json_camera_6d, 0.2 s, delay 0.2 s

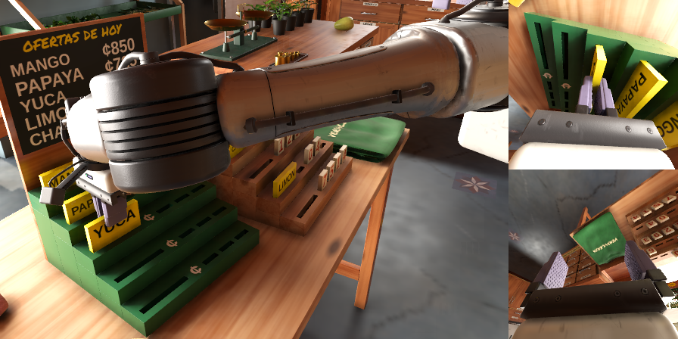R 461 -389 989, -1 87 49, -78 30 -54, 94. L -241 75 727, -2 87 50, -79 -32 52, 9. Camera 573, 1 -87 -49
{"right": {"position": [0.461, -0.389, 0.989], "rotation": [0.622, 0.390, -0.679, -0.783, 0.300, -0.544], "gripper": 0.094}, "left": {"position": [-0.241, 0.075, 0.727], "rotation": [-0.609, 0.387, -0.692, -0.793, -0.315, 0.521], "gripper": 0.009}}

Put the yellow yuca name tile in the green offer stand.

{"right": {"position": [0.461, -0.389, 0.989], "rotation": [0.621, 0.391, -0.680, -0.784, 0.300, -0.544], "gripper": 0.094}, "left": {"position": [-0.241, 0.084, 0.733], "rotation": [-0.609, 0.387, -0.693, -0.793, -0.315, 0.521], "gripper": 0.000}}
